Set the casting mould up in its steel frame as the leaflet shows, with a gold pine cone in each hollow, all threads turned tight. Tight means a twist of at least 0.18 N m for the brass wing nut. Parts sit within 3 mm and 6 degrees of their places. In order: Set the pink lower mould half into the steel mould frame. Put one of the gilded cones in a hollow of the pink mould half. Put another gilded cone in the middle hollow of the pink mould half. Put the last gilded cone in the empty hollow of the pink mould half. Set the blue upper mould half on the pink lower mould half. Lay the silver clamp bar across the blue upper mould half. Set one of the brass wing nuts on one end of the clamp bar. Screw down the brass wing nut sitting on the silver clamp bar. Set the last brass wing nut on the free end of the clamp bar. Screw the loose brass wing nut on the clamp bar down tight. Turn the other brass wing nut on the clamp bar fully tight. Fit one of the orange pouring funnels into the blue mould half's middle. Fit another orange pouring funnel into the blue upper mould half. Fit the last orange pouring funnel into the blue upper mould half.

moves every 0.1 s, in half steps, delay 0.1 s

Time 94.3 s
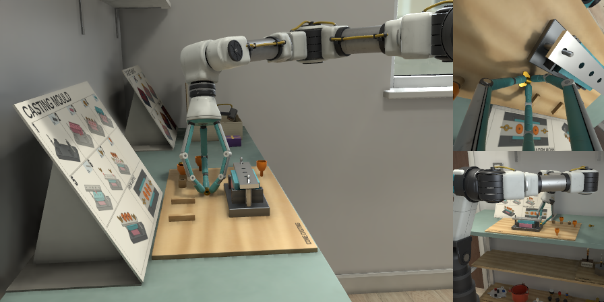C513 R488579498503596471509471405011t500488699i511506699m490506699e561502573

R477504525503500499500
R487502509515500501500
R495498496530500503500
R500496487542500504500
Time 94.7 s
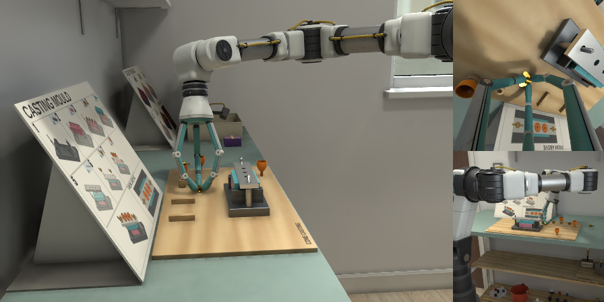C513 R484580502503596474509474404011t500488699i511506699m491506699e558500571

R502496481547500504500
R503498479548500505500
R503498479548500505500m506495498
R503500479550500506500
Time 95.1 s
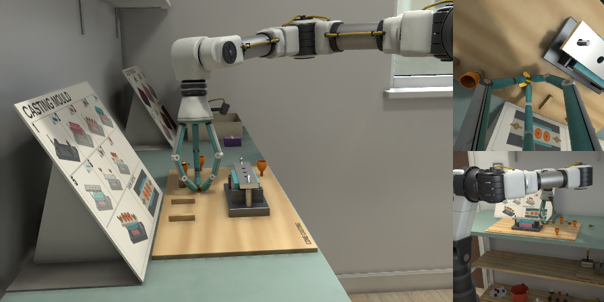C513 R484579501501600494510494401011t500488699i511506699m491506699e553498565

R503500479550500506500e448478427
R505502480550500506500
R504504482548500505500
R504504482548500505500
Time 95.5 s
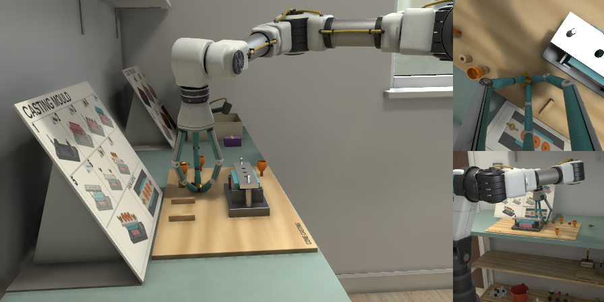C513 R484580500498597524510524403011t500488699i511507699m491505699e543494551

R502506481548500505500
R504506482548500505500
R504508482550500506500i494494497m505495498e459490399
R504510482550500506500e462482389
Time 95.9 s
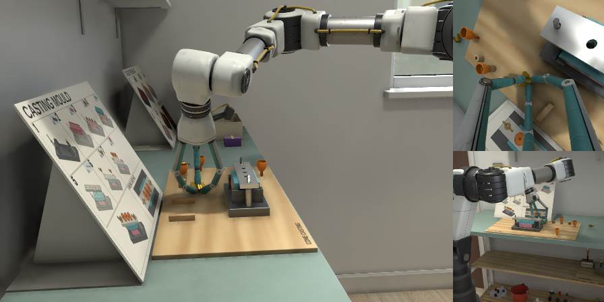C513 R484580499496588548509548413010t500487699i510506699m491505699e536493537

R503510484548500505500e467488392
R502506490534500503500i496496499m505497499e478498421
R503504495519500502500
hold
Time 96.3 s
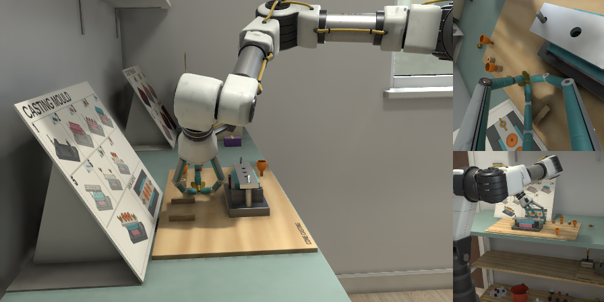C513 R484580498494575566507566425010t500486699i510505698m491504699e532491524

hold
hold
Rt500506498i496497499m503497499
Rt500502500i499499500m501499500
Rt500499500i501500500m499500500
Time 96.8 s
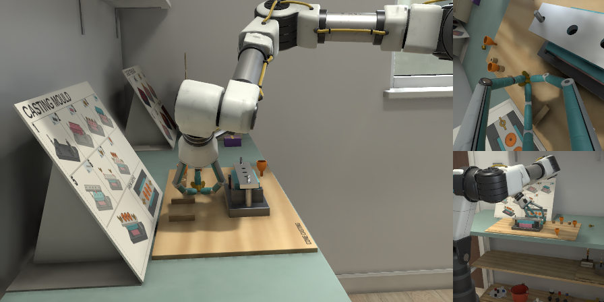C513 R484580498493573568507568427010t500487699i510505699m491504699e532491523

Rt500499500i501501500m499501500
Rt500499499i502502500m498502500
Rt500498499i503502500m497502500
Ri504503501m497503501
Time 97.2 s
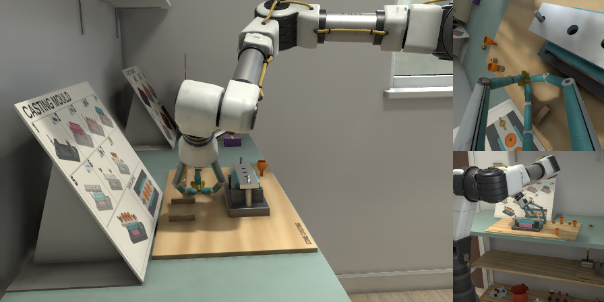C513 R484580498493573568507568427013t500484700i511505698m490504699e532491523

Ri504503501m496503501
Rm496504501
Rt500501500i504504501m496504501
Ri504504501m496504501
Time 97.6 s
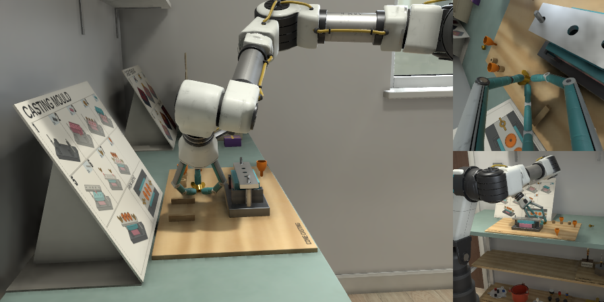C513 R484580498493573568507568427015t500482699i512505698m489504698e532491523

Ri505504502m496504502
Ri504504502m496504502
Ri504505502m496505502
Ri504505502m496505502
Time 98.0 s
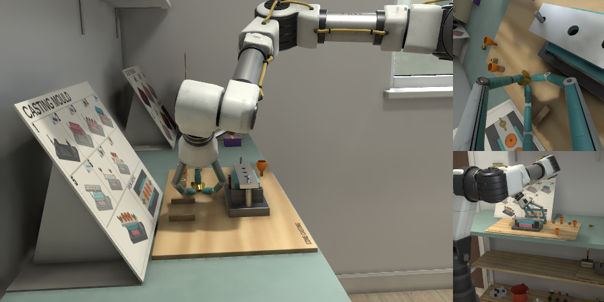C513 R484580498493573568507568427017t500483699i513506698m488505698e532491523

R501500498
R502492496i505505502e500490496
R502482492m495505502e500478491
R502464490496500498500i504505502m496505502e503456493
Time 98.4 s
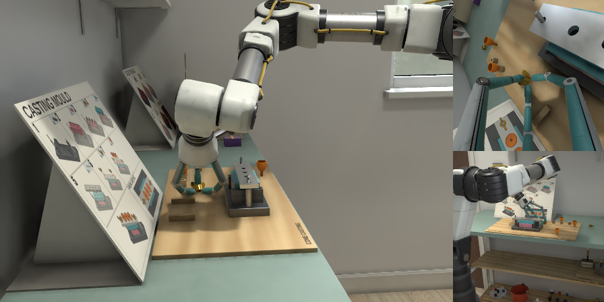C513 R484580498493573568507568427019t500483699i515507699m487507699e532490522

R501452489489500499500e507452508
R497448496470500497500i497498499m500499499e520450551
R494456508449500496500t500496501i499499499m498500499
R491466518433500493500
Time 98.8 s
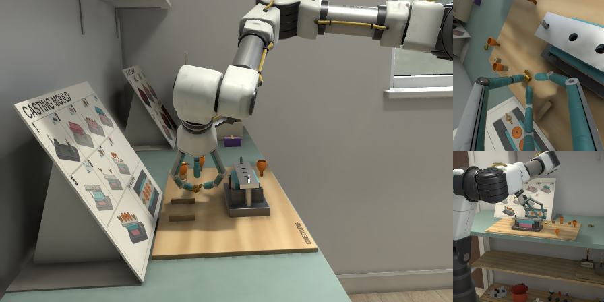C513 R484574497494578562508562422024t500483699i517510700m484510700e534482528

R490472526424500493500
R488476525422500492500i501500500
R488478525424500493500
R489482519436500494500
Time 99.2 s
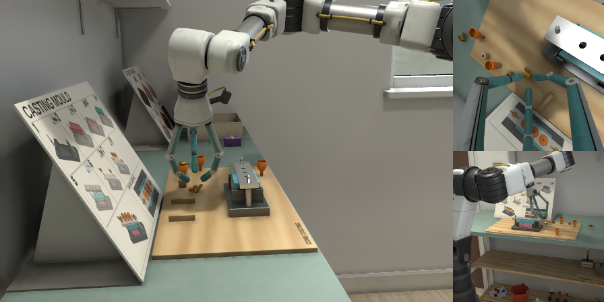C513 R483571498498596527510527404028t500480700i517510699m482511700e544483550

R491486515451500497500e545518572
R495490506470500497500e529514542
Re515506520
hold
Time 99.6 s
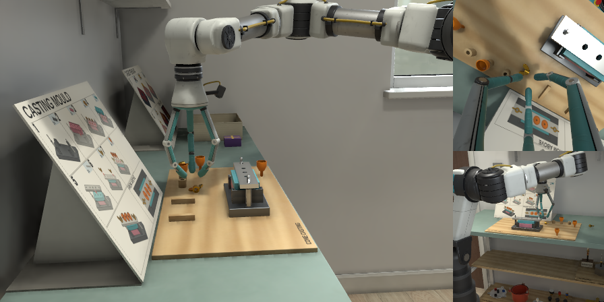C513 R481570499500600503510503401028t500480700i518510699m482511700e549485559

hold
hold
R503490499
R503484499500500500500t500504500i498499500m503498500
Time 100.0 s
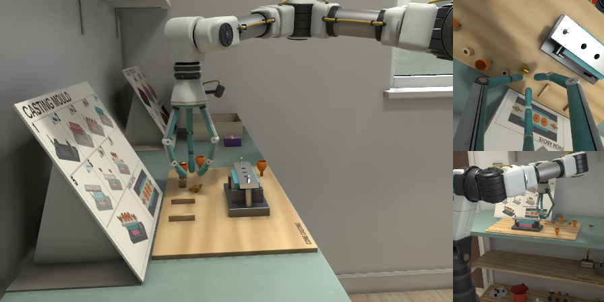C513 R481570499500600500510500400028t500480700i518510699m482511700e550485559

R502484501492500498500t500503499i497499499m504498499
R502488501483500499500t500507498i491495498m509495497
R499498506469498496500t500501500i501500500m501500500
R498506508458498496500t500503499i497498499m504498499
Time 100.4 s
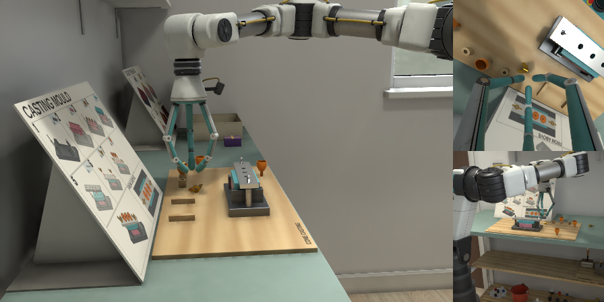C513 R481568499501600495510495401015t500485698i512507698m488507698e550485561

R500510509458498496500t500498501i502501501m497501501
R499510506464498496500
R500504504476498500500
hold
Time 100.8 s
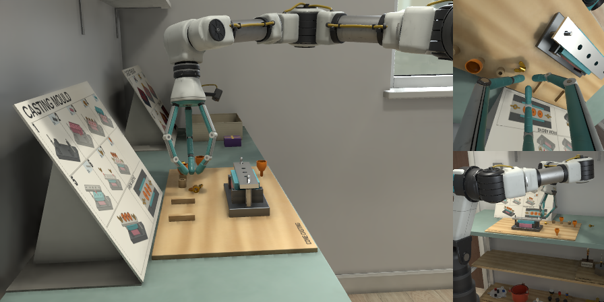C513 R481569499503597474511474404019t500484699i514508699m486508699e555491567

R501498498496500500500
hold
R502498496
hold
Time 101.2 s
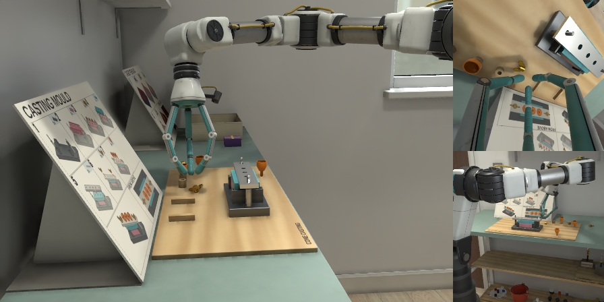C513 R481569499504596471511471405019t500484699i514508699m486508699e556492568

R503500499
R507508503
R509522509e507506508
R514538513
R513550515
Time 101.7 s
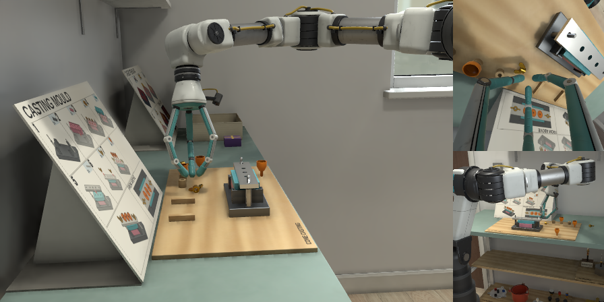C513 R481572500504596471511471405019t500484699i514508699m486508699e557493569

R510548511
R507540508
R504524502
hold
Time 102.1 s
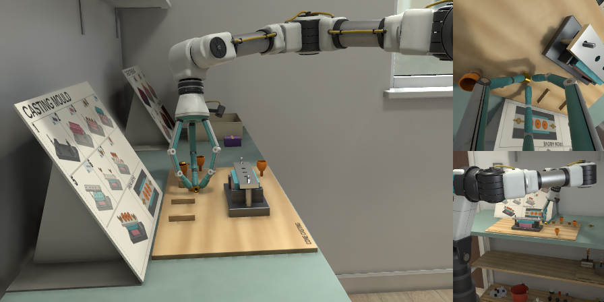C513 R483579502504596471511471405019t500484699i514508699m486508699e558496570

hold
Rt500502500i498499500m501500500
Rt500504500i497498500m503498500
Ri497498500
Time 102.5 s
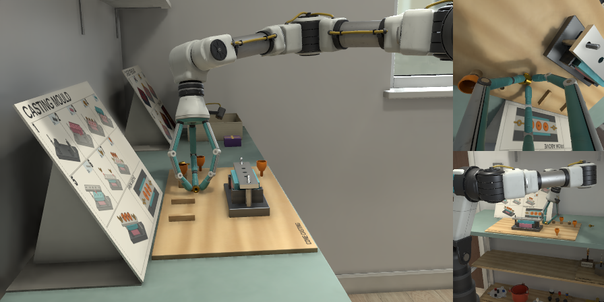C513 R483580502504596471511471405015t500487699i512507699m487507699e558496570

Rt500504501i496498501m503498501
Rt500498500i501501500m504498500
Rt500502499i496498498m504498498
Rt500506497i491494496m508496496
Rt500506498i492495497m506497497
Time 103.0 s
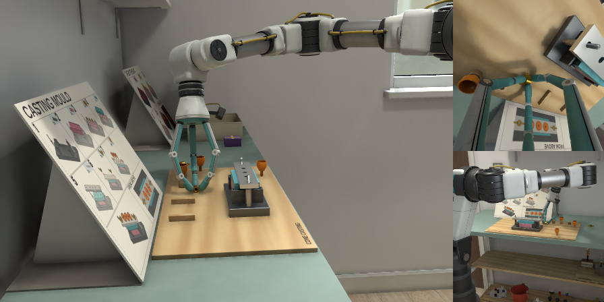C513 R483580502504596471511471405013t500488699i512507699m489506699e558496570

Rt500504499i494496498m505498498
Rt500503499i494497498m504498499
hold
hold
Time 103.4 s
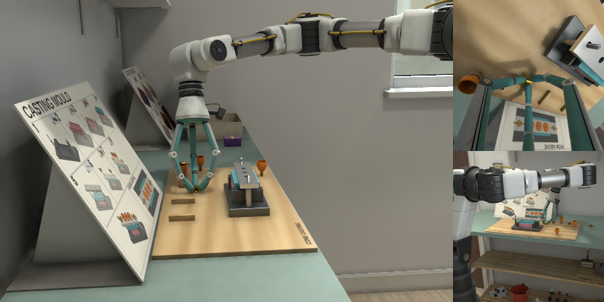C513 R483580502504596471511471405011t500489699i511506699m489506699e558496570

R503498493514500502500
R504496486529500505500
R505496480541500506500e461470457
R504496478546500506500i494496498m506497498
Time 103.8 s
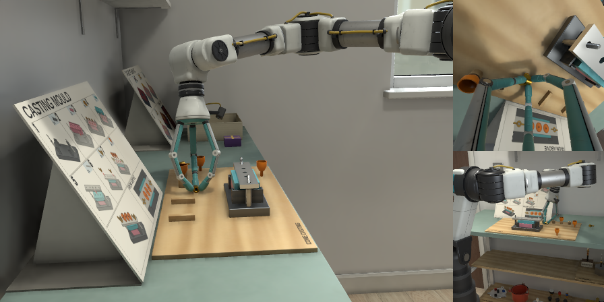C513 R483580502503598479511479403012t500489698i511506699m489506699e555494568

R504496478548500505500t500504499i493496498
R504498478548500505500t500505498i492496497m507496497
R503500479550500506500t500505499m507497498
R503500479550500506500
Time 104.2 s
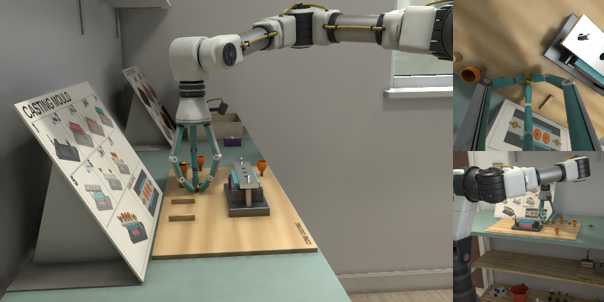C513 R483580501500600500512500401011t500488698i511506699m489505699e550490561

R503502479549500508500
R503504479548500507500e453482416
R505504480548500507500e452490409
R504506482548500505500e455492403
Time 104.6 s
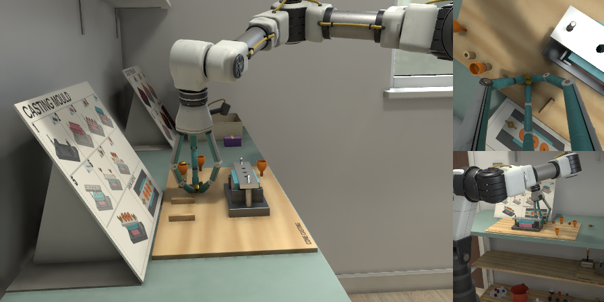C513 R483580500497596526511527404011t500488699i511506699m490505699e542487549

R504508482550500506500
R504508482550500506500
R504510482550500506500
R503510484546500506500
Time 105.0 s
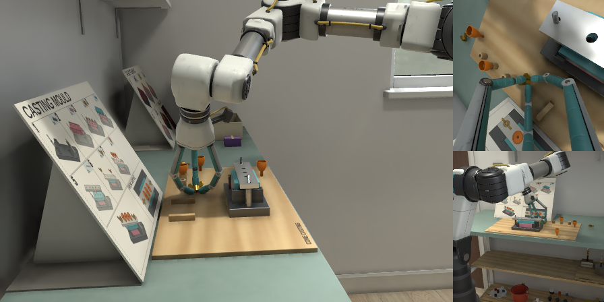C513 R483580499494586550510551414011t500488699i511505699m490505699e535486534

R503508488533500505500
hold
hold
hold
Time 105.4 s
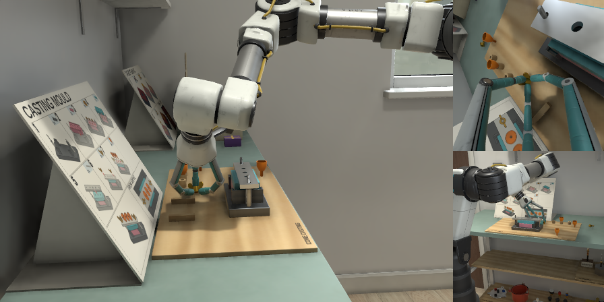C513 R483580498492574567509567426010t500488699i511504698m490504698e532488522

hold
Rt500505499i494499499m504499499
Rt500502500i498500500m501500500
Rt500499500i501500500m499500500
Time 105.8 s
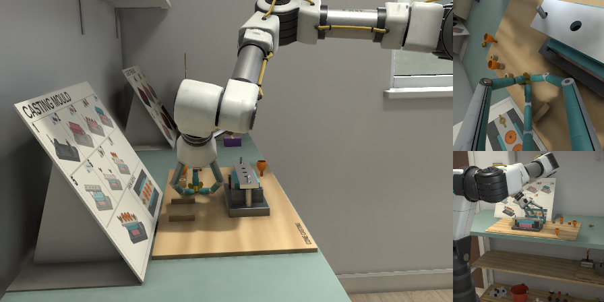C513 R483580498492573568508568427011t500488699i511504698m490504698e532488521

Ri501501500m499501500
Rt500498499i502501500m498502500
Rt500498499i503502500m497502500
Rt500498500
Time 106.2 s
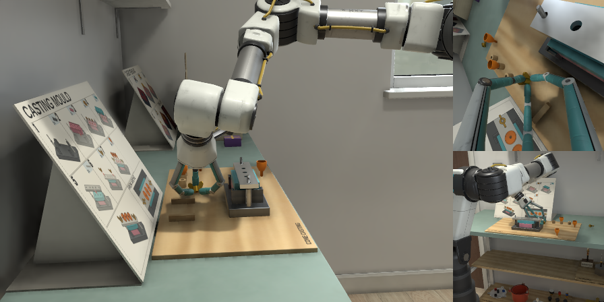C513 R483580498492573568508568427014t500485699i512504698m489504698e532488521

Ri503503501m497503501
hold
Ri503504502m497504502
hold
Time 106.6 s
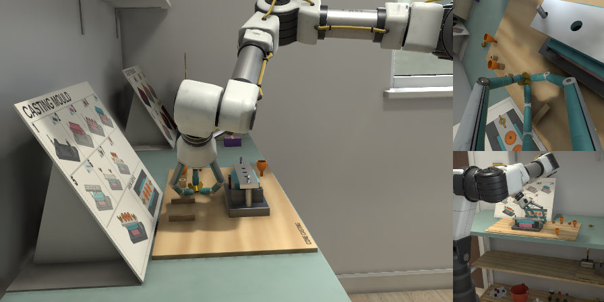C513 R483580498492573567508568427016t500483699i513504698m488504698e532488521

Ri504505502m496504502
Rm496504502
Rm496505502
Ri505505502
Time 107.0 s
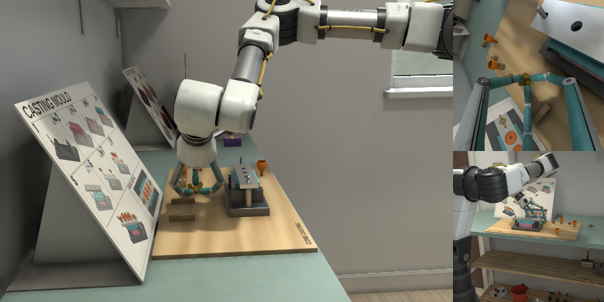C513 R483580498492573568508568427016t500483699i513505698m488505698e532488521

Rm495505502
R502500496i505506502
R503492495m495506502
R502480492m495506502
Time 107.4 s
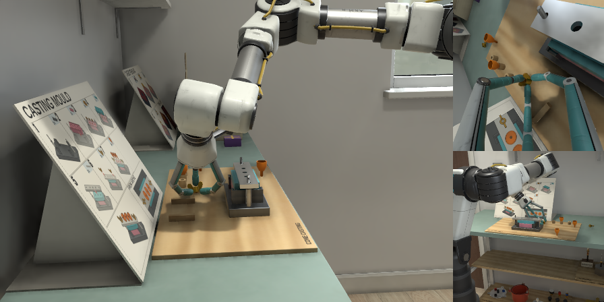C513 R483580498492573568508568427018t500483699i514506698m487506698e532488521

R502462490498500499500
R500450491489500499500
R496448498469500496500i498498499m501498499
R494458508448502493500t500496500i500499499m500499499e536468606
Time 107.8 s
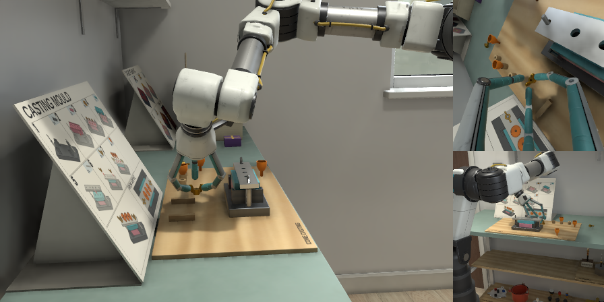C513 R483575497492575566509566425025t500483699i518510700m483511700e532486522

R491466520431502492500
R489472524425502491500i501501500
R488476525422500492500
R486478524426500492500
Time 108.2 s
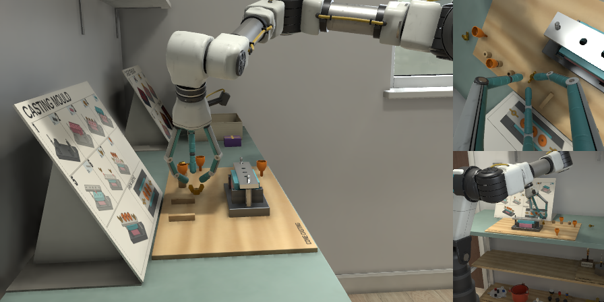C513 R482572497497593536510536407027t500480699i518510699m483510699e538482539

R489482519438500495500
R491486514453500496500
R497490507472500498500
hold
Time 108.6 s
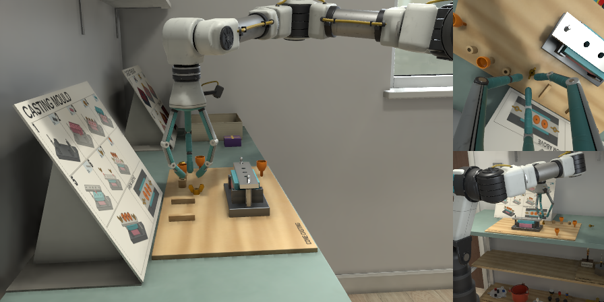C513 R480570499500600503511503401027t500480699i518510699m483510699e548486558

hold
hold
hold
R506504496
R512512497
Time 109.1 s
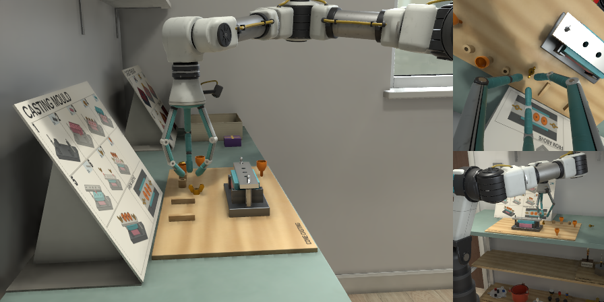C513 R480570499500600500511500401027t500480699i518510699m483510699e549487559

R519526498500498500500
R521538499e507516512
R519544498e505518509
R512544499e502518505
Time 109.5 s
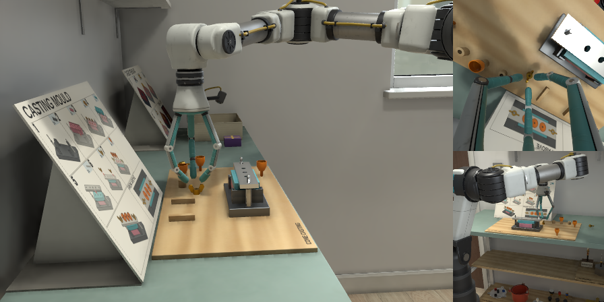C513 R483575499500600500512500401027t500480699i518510699m483510699e550489560

R505536498
R504528497
R503516499
hold
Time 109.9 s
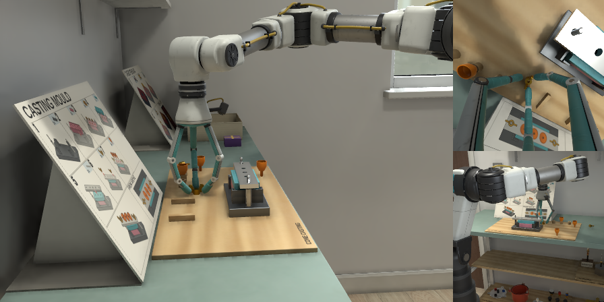C513 R483580498500600500512500401027t500480699i518510699m483510699e549490560

hold
Rt500502500i498499500m502499500
R502498496t500505500i496498500m504498500
hold
Rt500505500i496498500m504498500
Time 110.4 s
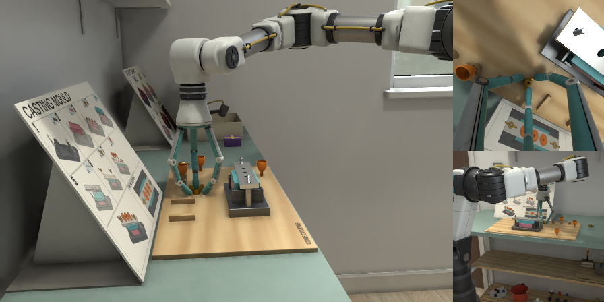C513 R483581499500600500512500401023t500482699i516509699m484509699e549491560

Rt500505500i497498500m504498500
Rt500505500i497498500
Rt500499500i496498500m504498500
Rt500499500m499500500
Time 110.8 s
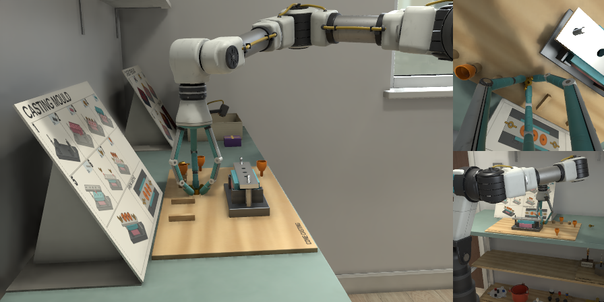C513 R483580498500600500512500401014t500486700i511507700m489507700e549491560

Rt500504499i498498499m502498499
Rt500510497i494496497m507496497
Rm509495497
Ri494495497m508494497
hold
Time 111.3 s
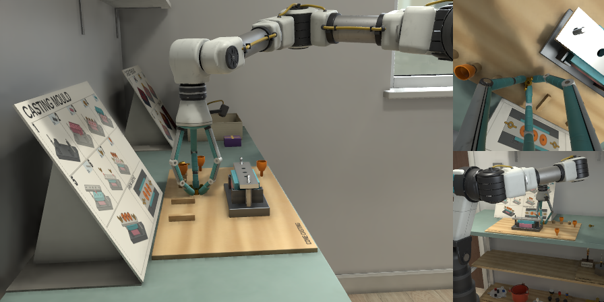C513 R483581498500600500512500401012t500488699i510507699m490507699e549491560

hold
R503486499m507493497
R503470499
R509442500
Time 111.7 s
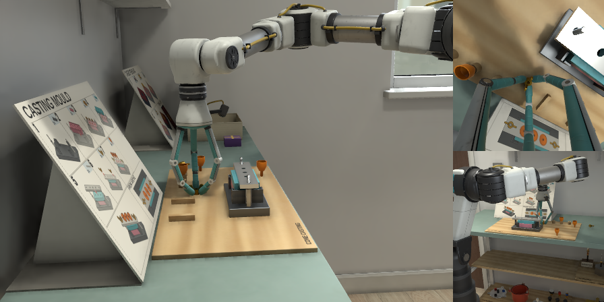C513 R483580498500600500512500401011t500488699i510506699m490507699e549490560

R522418500
R552406502e532456531
R583406506e546456544
R607414508500502500500e561458558
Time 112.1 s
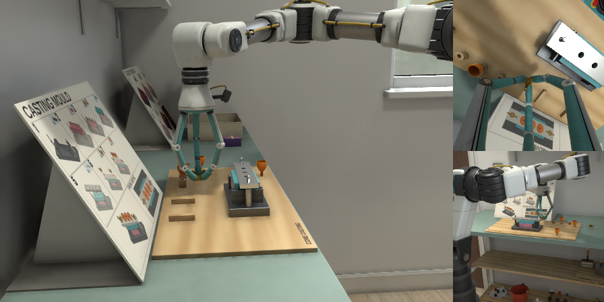C513 R487569499500600500512500401011t500488699i510506699m490507699e554484564

R613424509
R602444508
R582466505
R556492504
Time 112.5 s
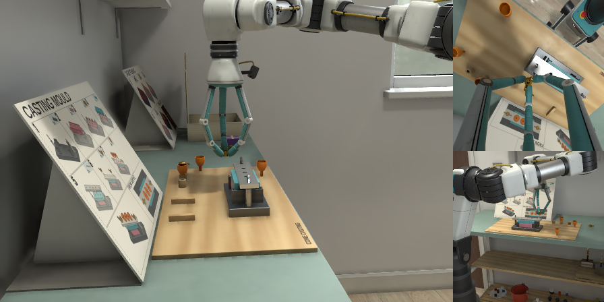C513 R502558500499600500511500401011t500488699i510506699m490507699e561480571

R531510499
R516516499m506492497
hold
hold
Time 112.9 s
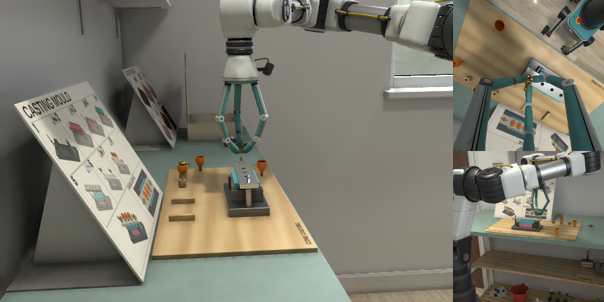C513 R509558501499600500511500401011t500488699i510506699m490506699e564481574

hold
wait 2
R501500498500498500500
R502504496499496502500i496495498m507493497
R502506496
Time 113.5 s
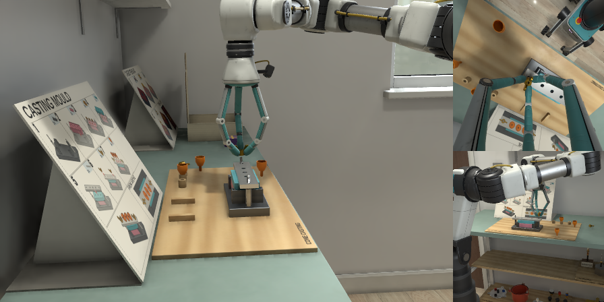C513 R509559501500600500511500401011t500488699i510507699m489506699e564481574

R503510499501496503500
R503510499
R503510499
R502510496500500500500
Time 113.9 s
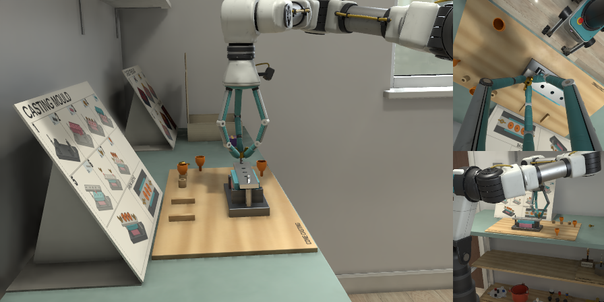C513 R509561501499600500513500401011t500488699i510506699m490506699e564482574

R504512497
R501510498
R501510498
hold
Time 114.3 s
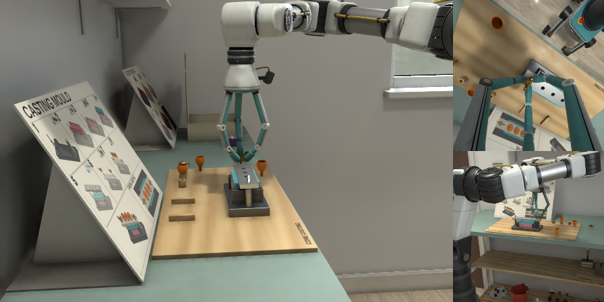C513 R509563501499600500513500401011t500488699i510506699m490506699e564483574

hold
R503498499
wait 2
Ri497494499
hold
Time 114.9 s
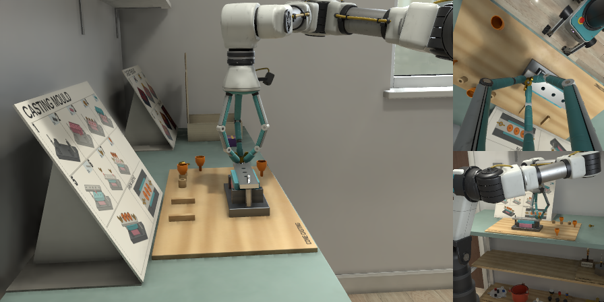C513 R509563501499600500513500401014t500486699i511507699m488507699e564484574

hold
Rt500504499i498496499m504496498
Rt500501500i500499500m501499500
Rt500499500i501500500m499500500
Rt500498500i502501500m499500500
Rt500498500i503501500m498501500
Rt500497500i503501500m498501500
Rt500493500i507503500m493504500
Rt500490500i510505500m490505500
Rt500492500
